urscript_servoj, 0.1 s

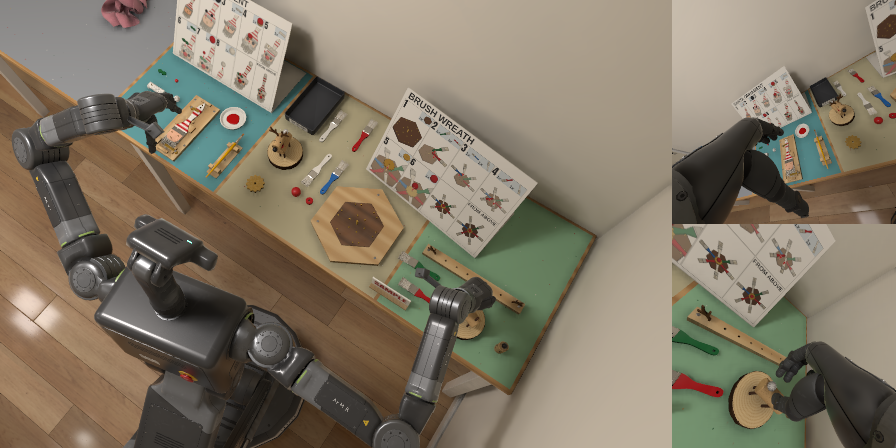R joints 100 107 -77 108 69 -75 26, 356 -619 123, -10 -15 -98, 89 -46 -2, 23, tips 15 28 124, 24 66 125, 7 66 125, -10 40 66, -22 40 59. L joints 127 45 -59 107 -89 115 -120, 417 200 372, 0 0 -100, -100 0 0, 96, tips 15 12 123, 21 -106 124, 4 -106 125, -13 -107 122, -28 -104 102. Torso joints 179. Base. Camera -53 -425 1419, 35 14 -93, 37 -93 0
servoj([1.7480, 1.8724, -1.3525, 1.8933, 1.1987, -1.3042, 0.4610]) # right
rq_move(195) # right
set_thumb([0.015, 0.028, 0.124]) # right
set_index([0.024, 0.066, 0.125]) # right
set_middle([0.007, 0.066, 0.125]) # right
set_ring([-0.010, 0.040, 0.066]) # right
set_little([-0.022, 0.040, 0.059]) # right
servoj([2.2238, 0.7929, -1.0293, 1.8753, -1.5556, 2.0094, -2.0880]) # left
rq_move(0) # left
set_thumb([0.015, 0.012, 0.123]) # left
set_index([0.021, -0.106, 0.124]) # left
set_middle([0.004, -0.106, 0.125]) # left
set_ring([-0.013, -0.107, 0.122]) # left
set_little([-0.028, -0.104, 0.102]) # left
set_torso([0.179])
set_base([0.000, 0.000, 0.0000])

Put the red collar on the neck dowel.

servoj([1.7527, 1.8642, -1.3228, 1.8845, 1.2105, -1.3358, 0.4475]) # right
rq_move(194) # right
set_middle([0.007, 0.065, 0.125]) # right
set_little([-0.021, 0.040, 0.058]) # right
set_base([0.000, 0.000, -0.0002])
